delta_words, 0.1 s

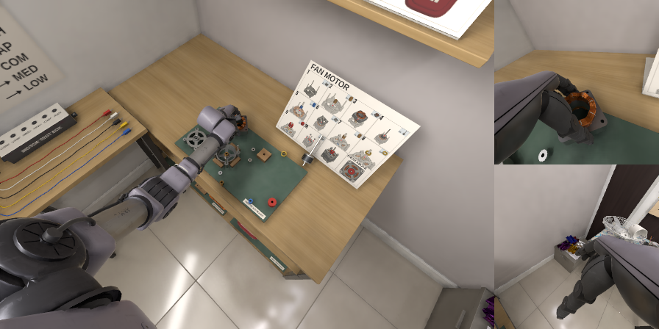R 430 587 -134, 12 94 32, 94 0 -35, 96, tips 15 -12 123, 26 105 124, 5 106 125, -16 106 122, -40 102 103. L -40 784 591, 39 92 4, 8 1 -100, 79, tips 14 0 126, 25 -93 126, 5 -94 125, -15 -94 121, -37 -90 109. Base. Head 43 63. Camera 833, 0 89 45, 100 0 0

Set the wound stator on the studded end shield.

R away 1 L up 9 away 1 tipaway 0 close 15t502459498i498524499m500513499r500508501l500500501 B500500500
